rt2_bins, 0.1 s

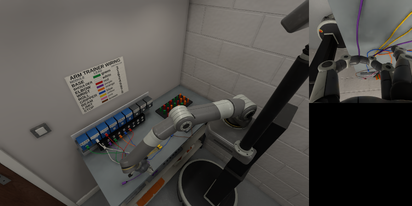R 346 484 55, 6 -51 -86, 99 -5 10, 0, tips 0 -13 158, 30 95 176, 0 4 161, -30 95 177. Base. Camera -53 759 1084, 56 -49 -67, -68 -74 -2

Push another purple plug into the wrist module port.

0 127 128 124 129 129 126 255 128 130 127 128 129 128 128 126 126 128 128 128 128 128 128
